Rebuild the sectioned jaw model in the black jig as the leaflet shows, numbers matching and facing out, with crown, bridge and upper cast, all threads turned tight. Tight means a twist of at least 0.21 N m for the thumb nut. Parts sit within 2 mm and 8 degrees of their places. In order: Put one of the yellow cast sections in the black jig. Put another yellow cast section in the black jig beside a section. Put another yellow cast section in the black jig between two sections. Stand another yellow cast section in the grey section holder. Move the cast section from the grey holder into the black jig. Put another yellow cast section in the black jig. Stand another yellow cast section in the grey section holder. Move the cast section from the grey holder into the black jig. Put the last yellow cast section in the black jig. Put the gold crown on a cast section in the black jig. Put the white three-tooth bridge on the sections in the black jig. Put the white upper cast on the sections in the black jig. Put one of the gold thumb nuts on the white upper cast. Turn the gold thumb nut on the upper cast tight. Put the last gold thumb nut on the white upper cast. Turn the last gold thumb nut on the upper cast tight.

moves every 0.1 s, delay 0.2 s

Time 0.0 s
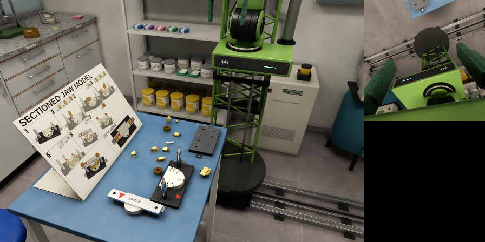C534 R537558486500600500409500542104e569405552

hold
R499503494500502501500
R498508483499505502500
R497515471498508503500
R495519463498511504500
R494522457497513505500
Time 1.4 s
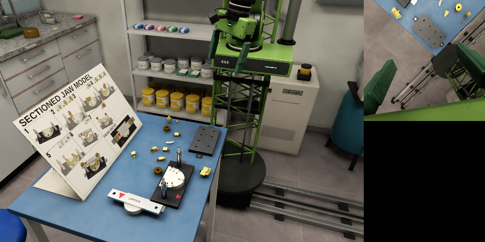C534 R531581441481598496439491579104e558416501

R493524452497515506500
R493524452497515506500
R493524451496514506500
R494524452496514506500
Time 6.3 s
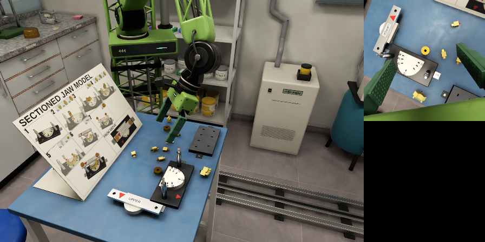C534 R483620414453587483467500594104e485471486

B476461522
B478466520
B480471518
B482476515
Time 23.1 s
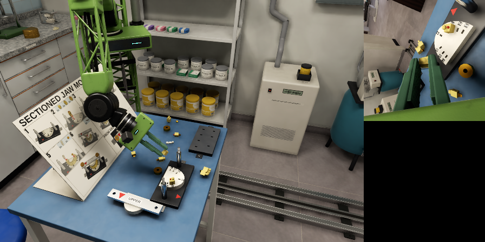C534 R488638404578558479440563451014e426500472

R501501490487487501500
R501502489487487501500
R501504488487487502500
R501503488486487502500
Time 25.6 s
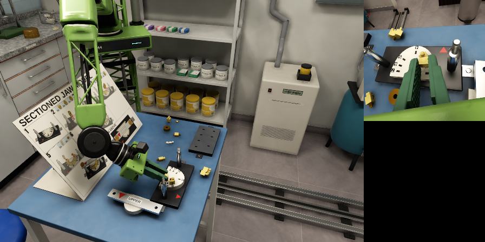C534 R490649389582557498497500400014e424522461

R501505500
R500506500
R500506500
R500504500
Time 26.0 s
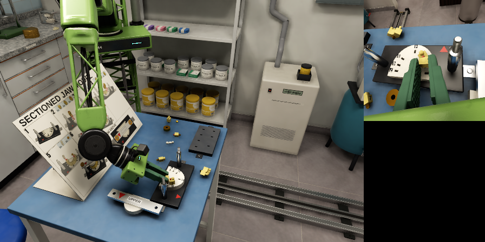C534 R490651389582557498498500400014e424524461

hold
hold
R500502500
R500504500
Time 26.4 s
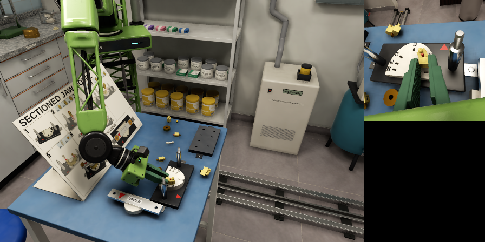C534 R490653390582557498498500400014e425526460

hold
R499500500500500500510
R499499500500500500508
hold
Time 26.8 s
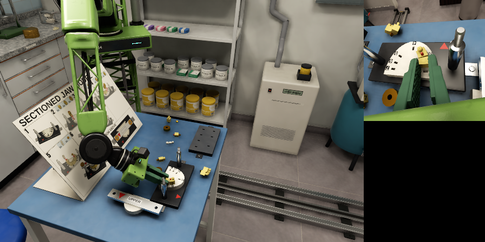C534 R490654390582557498498500400014e425526460

hold
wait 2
R500490501
R499482502500500501500
R495483505502504503500
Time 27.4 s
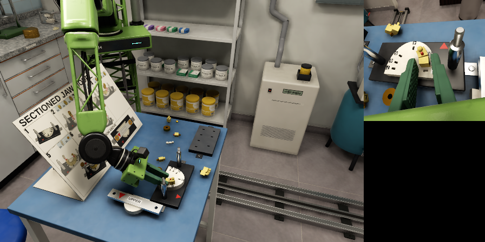C534 R490654390582557498498500400022e424526460

R492494508505508506500
R489500510506511508500
R488502511507513510500
R487504512508514511500
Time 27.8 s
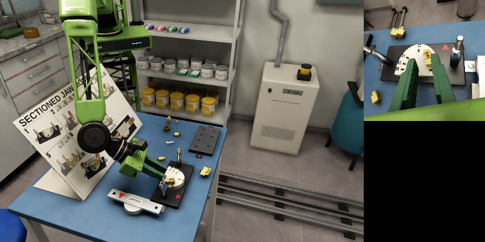C534 R488648392580560495492503400022e424518463

R486505513508514511503
R485505514507514511503
R485504514507514510500
R485505514508514510500
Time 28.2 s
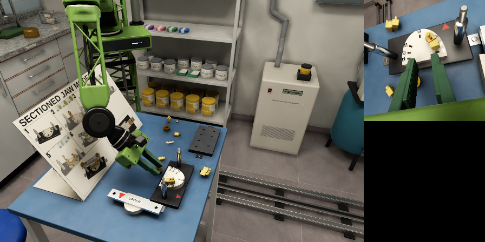C534 R483650397568572488471511405023e426508467

R485505514508514511500
R485504515508514511500
R485503515508514511500
R484504515508514511500
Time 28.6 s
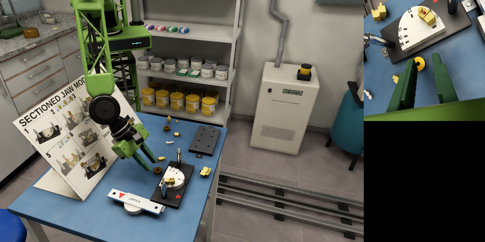C534 R476652403554583483450516415025e428500472

R486504515507514510500
R487504515507513510500
R488503514507511509500
R488503513506510508500
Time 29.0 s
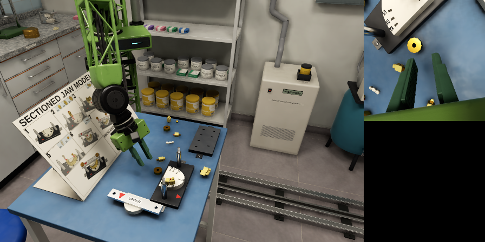C534 R470653409537591484431515430025e431495475

R488503513506510508503
R489503513506511508503
R489503512506511508500
R488502512506511508500
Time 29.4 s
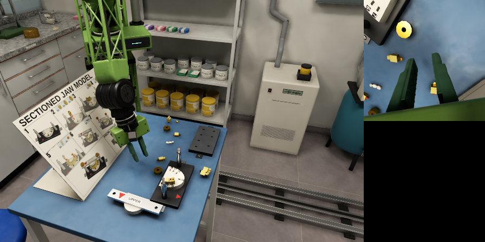C534 R464654415523596487419512443025e434492478

R488502513506511509500
R488502514507512509500
R488502513506511508500
R489501511505509507500
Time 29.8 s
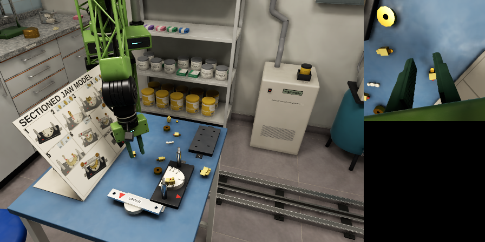C534 R459655420510599493410506458028e437491479

R494500507503505504500
hold
hold
hold
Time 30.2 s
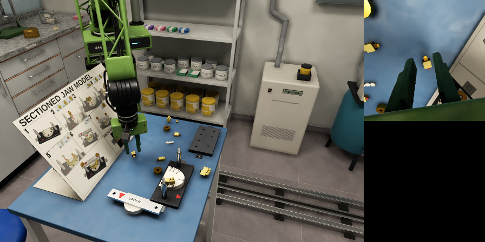C534 R455656425501600499405500470028e438491479

hold
R500507503
R499513507
R499517508
R499515507500501501500
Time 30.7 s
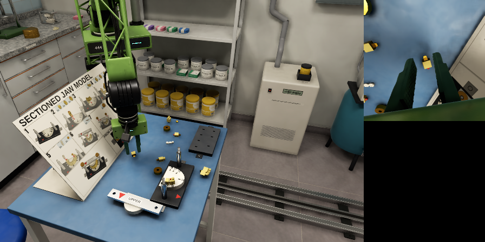C534 R455658426500600500405500470028e438492479

R499514504
R500512501500500500489
R500508500
R500505500
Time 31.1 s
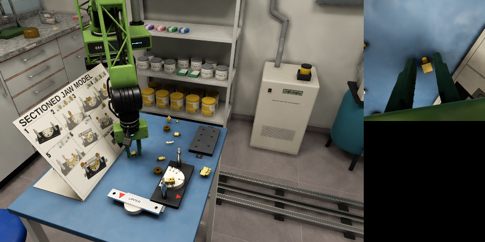C534 R455664428500600500404500471028e440496477

hold
hold
R500501500500500500483
hold
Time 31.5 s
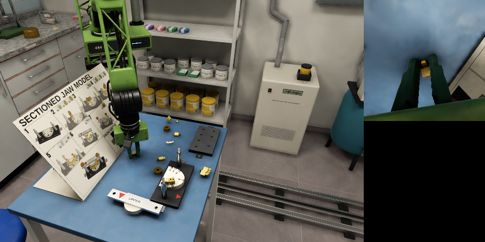C534 R455666428500600500404500471017e440498476

hold
hold
hold
hold
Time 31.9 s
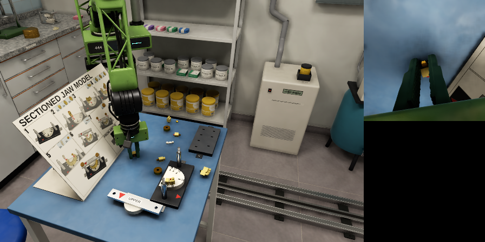C534 R455666428500600500404500471014e440498476

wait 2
R500492500
R501484500
R510483497
R518490494
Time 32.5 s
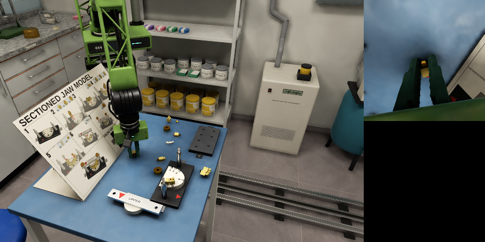C534 R455663428500600500404500471014e440497476

R517501494
R511509496
R505514497
R502514499
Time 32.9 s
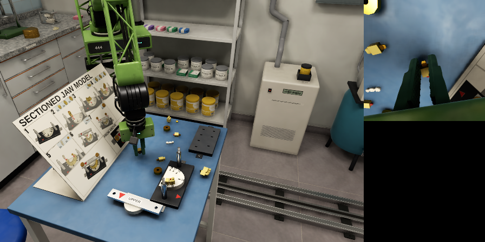C534 R461661426500600500404500470014e443495479

R500509500
hold
hold
hold
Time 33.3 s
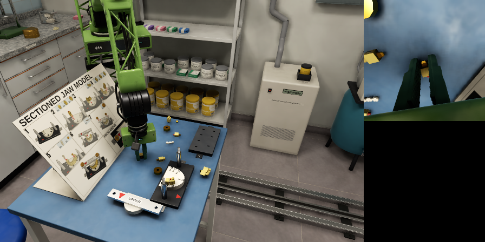C534 R462666426500600500404500471014e444500477

R500499500
R500498500500500500514
R500498500
hold
hold
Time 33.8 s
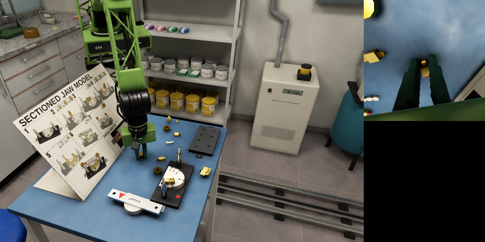C534 R462665426500600500404500471019e444500477

hold
hold
R500492500
R500484501
R499482502496500499500
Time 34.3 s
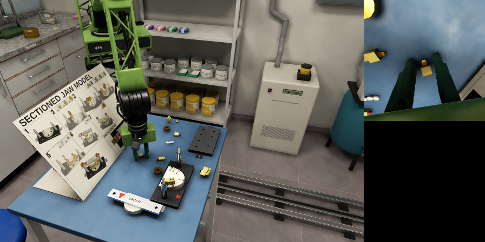C534 R462665426500600500404500471028e444499477

R499487503492500497500
R499491503489501496500
R499493502486501495500
R500495502485500495500
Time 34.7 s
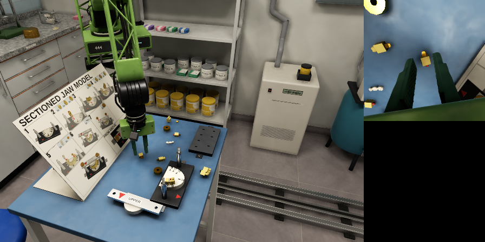C534 R461658427503600492404500471028e443493480

R500495503485499495500
R499495504485500495500
R498495504484501496500
R498494504485500497500
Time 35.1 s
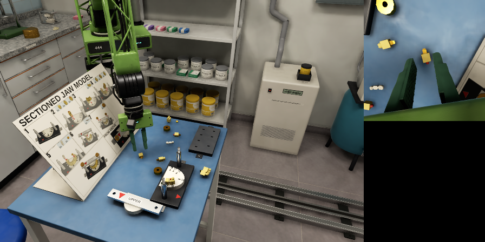C534 R461656428510595471404501470028e442487483

R499495503488500497500
R499497501493500498500
hold
hold
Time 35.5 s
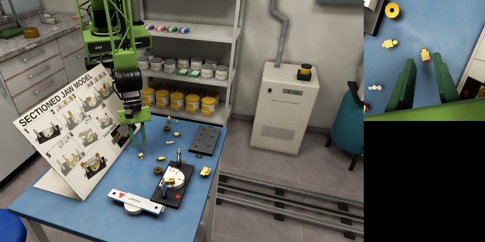C534 R461654429514587453404500471028e442486484

R501507498
R502514496
R503518496
R502516497
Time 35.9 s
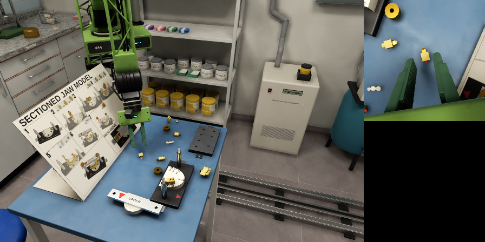C534 R461655429515587452404500471028e443487484

R501514499
R500512500500500500489
R500509499
hold
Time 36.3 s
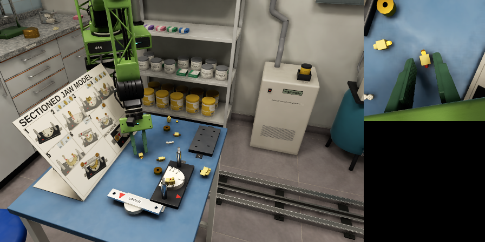C534 R461662428515587452404500471028e444493480

R500501499
R500500500500500500483
hold
hold
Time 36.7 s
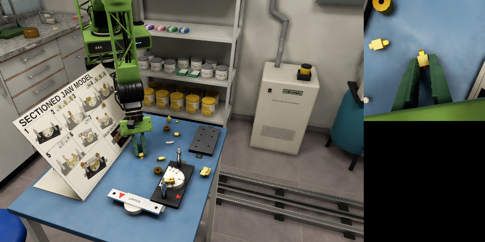C534 R461664427515587452404500471015e445496479

hold
hold
hold
R500490500
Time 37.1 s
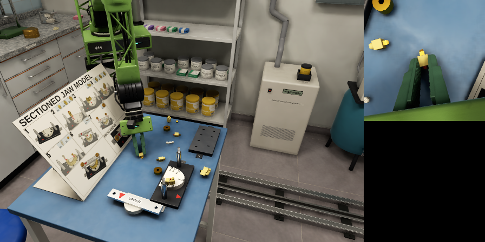C534 R461664427514587452404500471014e445495479

R501480499
R501474498501503499500
R501477497503507498500
R501480496505512497500
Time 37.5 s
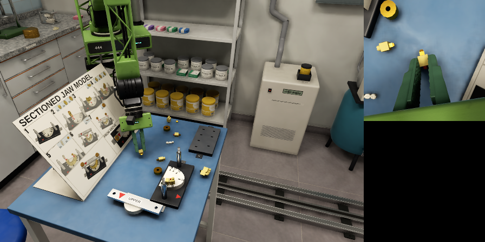C534 R462658427514587452404500471014e444492481

R502482496506515496500
R502482495507517495500
R502481495507517494500
R503481494507517493500
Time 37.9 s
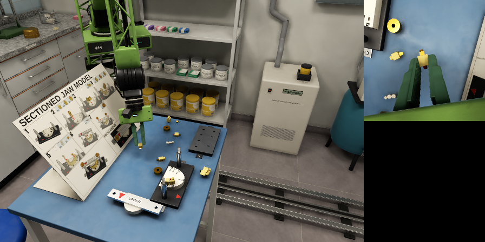C534 R462649425511589456401507490014e443484486

R504482494507516493500
R504484493507516492500
R505485493507516491500
R506486491507516491500
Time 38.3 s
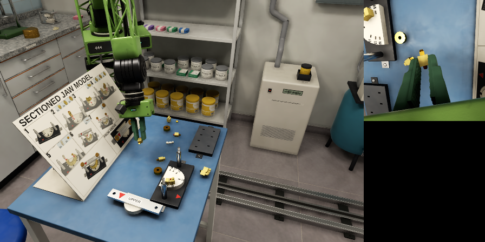C534 R464642423510592463403517516014e442478490

R507488491507515491500
R507490489507514490500
R508491489507514489500
R509492488507514489500
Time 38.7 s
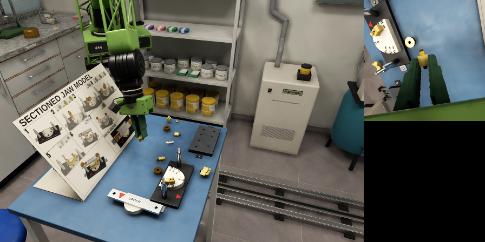C534 R466636419515594470412526540014e439475491

R509494487508514489500
R509496486508514489500
R510497485508513488500
R511497485507513487500
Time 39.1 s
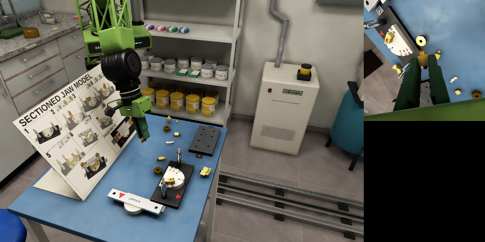C534 R470633414524594477428534561014e436476489

R511499484507513487500
R511500484508512487500
R511500485508511487500
R509500486508511487500
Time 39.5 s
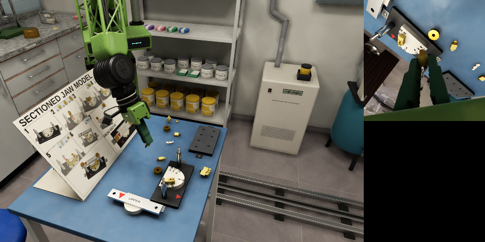C534 R474632408537591481448537577014e433480485

R509501487509512487500
R509503487509511486500
R510503487508511486500
R509505487508511486500
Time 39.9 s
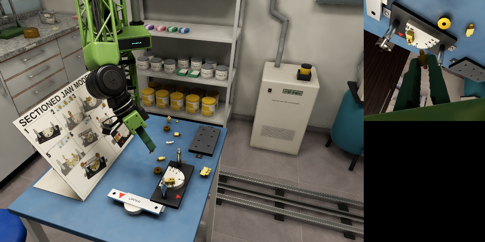C534 R479633402551585485470534589014e430486480

R509507487509510486500
R508509488509509485500
R508510489509510485500
R507511491509510486500
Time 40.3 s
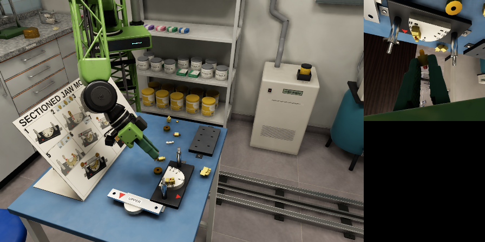C534 R483635396565575487490526596014e426495474

R507511491510509486500
R505510493510509485500
R505509494509509486500
R504510494507507488500
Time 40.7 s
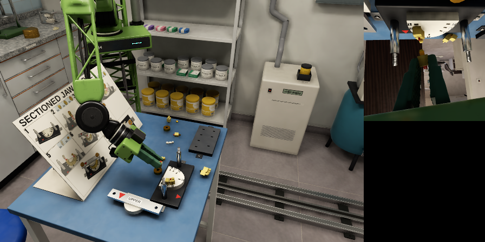C534 R486640392578562487508511599014e424506468

R504512494505505491500
R502516496
R501516499
R501512500500501500500
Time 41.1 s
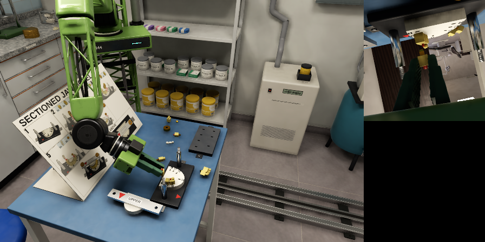C534 R487645390585550484518500598014e422516463

hold
hold
hold
hold
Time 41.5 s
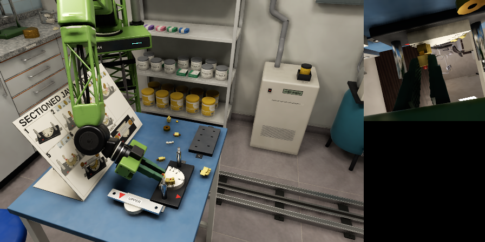C534 R488649389585550484519500598014e422520462

R499501500500499500500
R499502500
R500504500
R501504500
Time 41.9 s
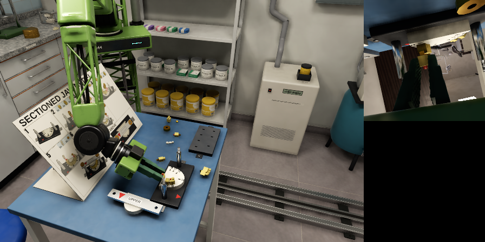C534 R487649389585550484518500598014e422520462

R501505500
R501506500
R500506500
R500504500
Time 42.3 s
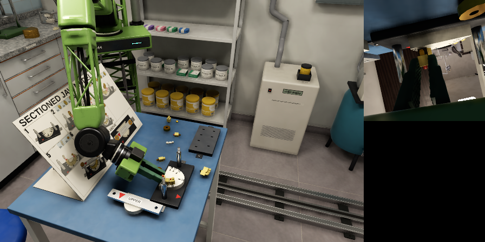C534 R488651389585550484518500598014e422522461

hold
hold
R500503500
R500505500
hold
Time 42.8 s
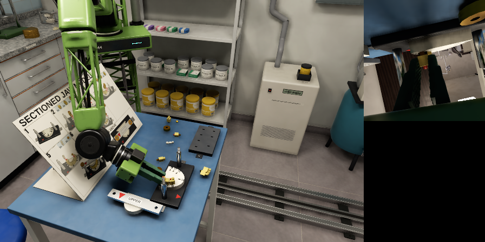C534 R488652390585550484518500598014e423523461

R499499500500500500510
R499499500500500500508
hold
R500500500
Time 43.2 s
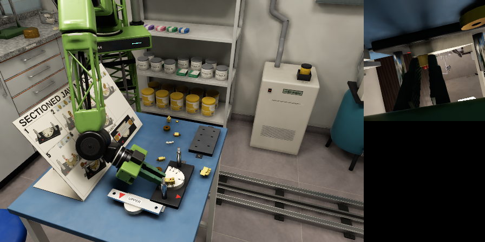C534 R488653390585550484518500598014e423524461

hold
hold
hold
R501490500
